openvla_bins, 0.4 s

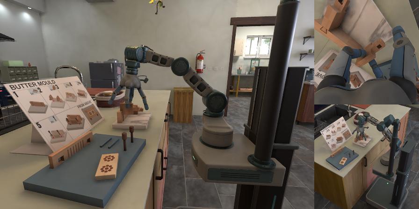R -150 1 840, -14 97 20, -7 20 -98, 13, tips 0 -15 157, 97 0 156, 0 18 157, -97 0 156. Base. Camera 323, 0 -97 -24

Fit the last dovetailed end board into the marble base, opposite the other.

128 155 135 128 128 128 0 128 128 128 128 128 128 128 128 128 128 128 128 128 128 128
